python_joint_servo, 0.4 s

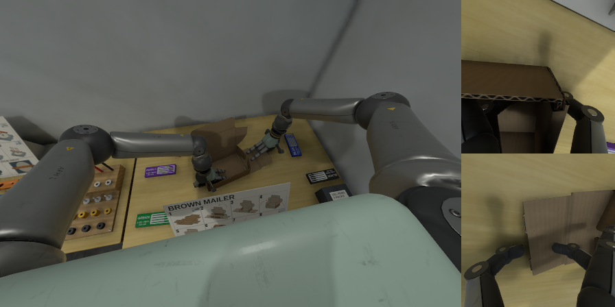R joints 75 43 -110 74 -53 9 18, 539 -299 797, -4 20 -98, -23 95 21, 40, tips 0 -30 129, 23 102 130, 0 28 131, -23 103 129. L joints 74 12 -115 90 -63 -16 91, 427 40 784, -1 3 -100, -24 97 3, 19, tips 0 19 129, 23 -103 129, 0 -18 131, -23 -102 130. Torso joints 824. Base. Head -12 58. Camera 121 -16 1537, 52 -11 -85, -21 -98 0
right.servo_j([1.305, 0.758, -1.928, 1.285, -0.930, 0.154, 0.314])
right.gripper.move(0.040)
right.move_thumb(0.000, -0.030, 0.129)
right.move_index(0.023, 0.102, 0.130)
right.move_middle(0.000, 0.028, 0.131)
right.move_ring(-0.023, 0.103, 0.129)
left.servo_j([1.288, 0.208, -2.008, 1.563, -1.098, -0.275, 1.596])
left.gripper.move(0.019)
left.move_thumb(0.000, 0.019, 0.129)
left.move_index(0.023, -0.103, 0.129)
left.move_middle(0.000, -0.018, 0.131)
left.move_ring(-0.023, -0.102, 0.130)
torso.move(0.824)
base.move(0.000, 0.000, 0.000)
head.move(-0.207, 1.011)

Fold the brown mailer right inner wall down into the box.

right.servo_j([1.283, 0.737, -1.915, 1.278, -0.921, 0.164, 0.327])
right.gripper.move(0.042)
right.move_index(0.023, 0.102, 0.129)
right.move_middle(0.000, 0.030, 0.131)
left.servo_j([1.278, 0.179, -2.016, 1.522, -1.114, -0.263, 1.599])
left.gripper.move(0.004)
left.move_thumb(0.000, 0.010, 0.123)
left.move_index(0.023, -0.101, 0.130)
left.move_middle(0.000, -0.021, 0.137)
left.move_ring(-0.023, -0.102, 0.127)
